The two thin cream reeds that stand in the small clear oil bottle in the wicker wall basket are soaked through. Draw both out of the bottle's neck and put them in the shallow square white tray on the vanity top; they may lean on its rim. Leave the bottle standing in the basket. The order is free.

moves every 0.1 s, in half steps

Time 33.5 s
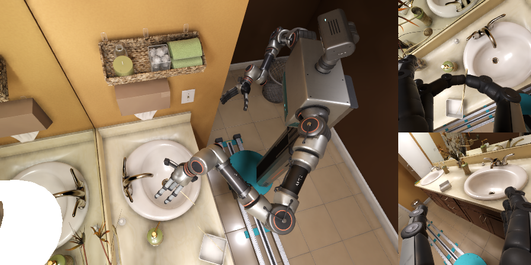C561 R582788458452528417423532555126t500425645i523574647m500574647r477574647e659762574 L498755329451587493531525592000t500510629i523416643m500495631r477418643e596728290

L534594468485496493500
L533594470486496492500
L536594470486498492500
L536594470488498493500e529502489
L534594468489498494500e525502491
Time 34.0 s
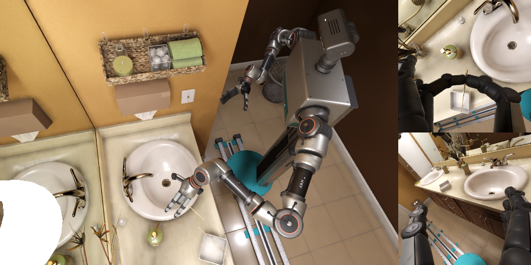C561 R582788458452528417423532555126t500425645i523574647m500574647r477574647e659762574 L508782320457588481531535589000t500510629i523416643m500495631r477418643e605730287

L534594468489498494500e522508494
L536594470489498494500
L534594468489498494500
L533596470489498494500
L536594470489498494500
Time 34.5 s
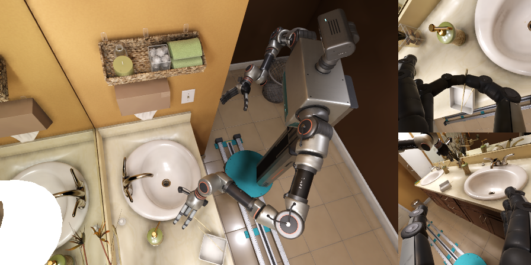C561 R582788458452528417423532555126t500425645i523574647m500574647r477574647e659762574 L517808311462588471531542585000t500510629i523417643m500495631r477418643e610734286

L536592470489498494500
L534588473491498495500
L530580475492498497500
L523562480492498497500
L515540487e501512506
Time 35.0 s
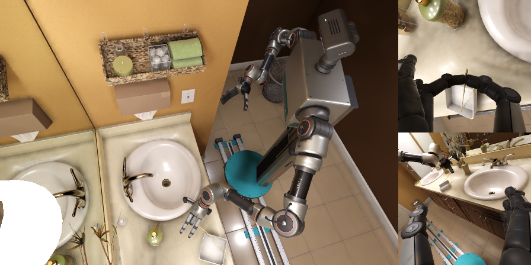C561 R582788458452528417423532555126t500425645i523574647m500574647r477574647e659762574 L525829304467587464532547582000t500510629i523417643m500495631r477418643e613743289

L509520495497500500500e499502502
hold
L500500500
hold
hold
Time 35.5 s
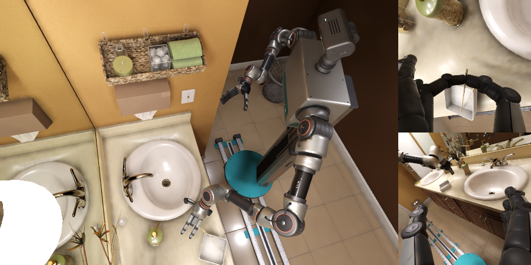C561 R582788458452528417423532555126t500425645i523574647m500574647r477574647e659762574 L526830303466586463532548582000t500510629i523417643m500495631r477418643e613743289

hold
hold
hold
L498500499
hold
